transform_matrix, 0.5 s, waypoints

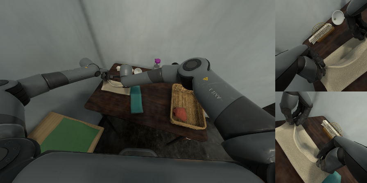R 624 139 793, -12 6 -99, 98 17 -11, 2, tips 18 40 122, 24 58 124, 6 58 124, -13 54 121. L 662 297 797, -11 1 -99, -95 28 11, 1, tips 18 -40 121, 24 -58 123, 6 -59 123, -13 -56 121. Base. Head 3 53. Camera 125 4 1357, 60 3 -80, 5 -100 0
right matrix: -0.164 0.979 -0.119 0.624 0.983 0.172 0.059 0.139 0.079 -0.108 -0.991 0.793; gripper: 0.002; thumb: 0.018 0.040 0.122; index: 0.024 0.058 0.124; middle: 0.006 0.058 0.124; ring: -0.013 0.054 0.121
left matrix: -0.283 -0.953 -0.110 0.662 -0.959 0.283 0.013 0.297 0.018 0.109 -0.994 0.797; gripper: 0.001; thumb: 0.018 -0.040 0.121; index: 0.024 -0.058 0.123; middle: 0.006 -0.059 0.123; ring: -0.013 -0.056 0.121
base: 0.000 0.000 0.000
head: 0.049 0.921

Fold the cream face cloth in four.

right matrix: -0.190 0.966 -0.178 0.662 0.977 0.203 0.063 0.133 0.097 -0.162 -0.982 0.745; gripper: 0.000; thumb: 0.019 0.048 0.119; index: 0.024 0.052 0.122; middle: 0.006 0.056 0.123; ring: -0.013 0.053 0.121
left matrix: -0.284 -0.944 -0.167 0.701 -0.959 0.282 0.032 0.289 0.017 0.169 -0.985 0.744; gripper: 0.000; thumb: 0.018 -0.046 0.119; index: 0.024 -0.054 0.122; middle: 0.006 -0.057 0.123; ring: -0.014 -0.057 0.121
